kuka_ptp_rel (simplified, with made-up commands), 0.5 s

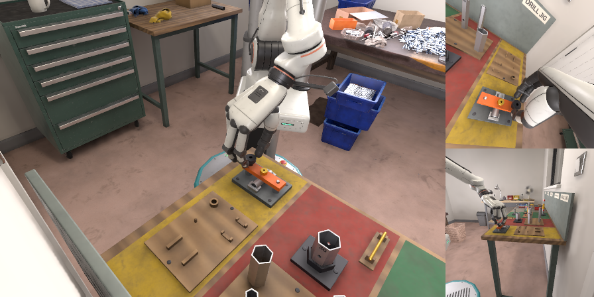R joints -11 -3 125 -59 56 72, 543 -11 79, -2 -1 -100, 67 -74 -1, 31, tips 21 40 176, 34 92 178, 9 92 178, -14 57 93, -31 56 84. Torso joints 430. Base. Camera 1096 -1 556, -76 -12 -64, -17 99 2

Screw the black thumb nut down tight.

PTP_REL {A1 0.48, A2 0.01, A3 1.12, A4 0.28, A5 -2.54, A6 0.04}
GRIP(1.1)
SET_thumb({thumb_x 2.5, thumb_y 24.8, thumb_z -7.0})
SET_index({index_x -1.2, index_y -13.3, index_z -3.7})
SET_middle({middle_x -0.5, middle_y -12.5, middle_z -4.5})
SET_ring({ring_x 0.1, ring_y 0.0, ring_z -3.4})
SET_little({little_x 0.8, little_y -0.1, little_z -2.9})
